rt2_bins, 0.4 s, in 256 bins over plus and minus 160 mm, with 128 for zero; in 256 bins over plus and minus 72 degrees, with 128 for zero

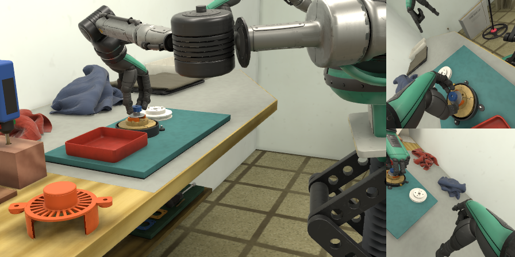R 429 -279 207, 0 0 -100, 100 0 0, 72, tips 15 -12 123, 16 105 124, 6 44 74, -10 40 67, -22 39 60. L 561 23 83, 1 1 -100, 20 98 1, 32, tips 14 -24 124, 24 -71 125, 6 -70 125, -10 -40 66, -22 -40 60. Base. Camera 170 1009 339, 24 -93 -28, -97 -24 -2

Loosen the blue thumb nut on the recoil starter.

0 128 128 128 128 128 128 64 128 128 128 128 128 128 128 128 128 128 128 128 128 128 128 128 127 128 127 128 99 170 128 128 128 128 128 128 128 128 128 128 128 128 129 129 128 128 128 128
